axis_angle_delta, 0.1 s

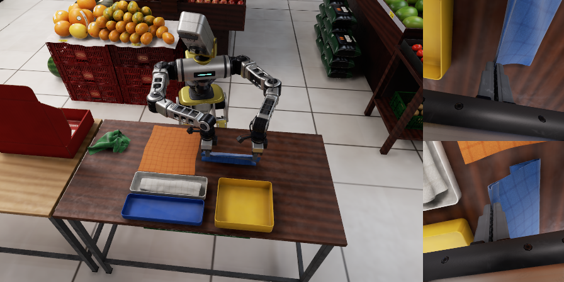R 534 -45 120, -1 0 -100, -97 24 1, 2. L 588 177 121, -1 0 -100, -97 24 1, 2. Base. Camera 1439 -166 1159, -68 11 -72, 15 99 0

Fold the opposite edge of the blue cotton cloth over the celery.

right position: 2.0 -0.7 -3.0; rotation: -0.29 -0.95 -0.12 0.4; gripper: 0.3
left position: 2.0 -0.5 -3.1; rotation: 0.21 -0.96 0.18 0.4; gripper: 0.2
base: 0.0 0.0 0.0
